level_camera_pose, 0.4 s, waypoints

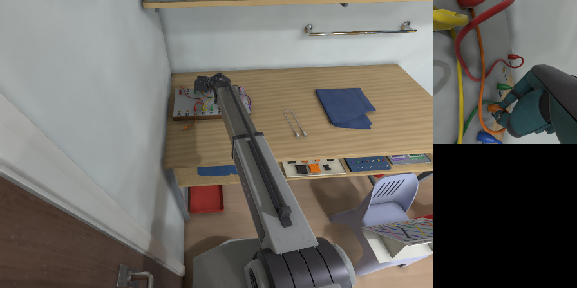R -70 720 914, 10 71 70, -99 0 14, 0, tips 16 44 122, 16 62 122, 6 37 80, -8 29 66, -17 31 58. Base. Head -5 53. Camera 1606, 0 80 60, 100 0 0
R483680479510571570401500514000t500500500i500500500m500500500r500500500l500500500 B500500500 E500500

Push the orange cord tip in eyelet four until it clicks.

R482675476511572569401499516007t499487500i499503500m500499506r500502511l500501513
